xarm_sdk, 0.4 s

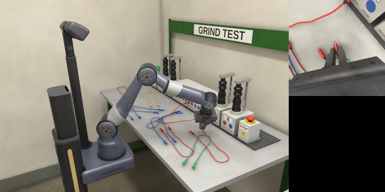R 554 -180 892, 16 40 -90, 92 -39 -1, 11. Base. Camera -241 -1162 1581, 38 85 -37, 90 -43 -5
arm.set_servo_cartesian([554.1, -179.6, 892.0, -179.3, -25.3, 66.6])
arm.set_gripper_position(84)
base.move(0.0, 0.0, 0.0)

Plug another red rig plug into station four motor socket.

arm.set_servo_cartesian([574.4, -195.7, 928.1, -179.7, -24.7, 27.9])
arm.set_gripper_position(0)
base.move(0.2, 0.0, 0.0)
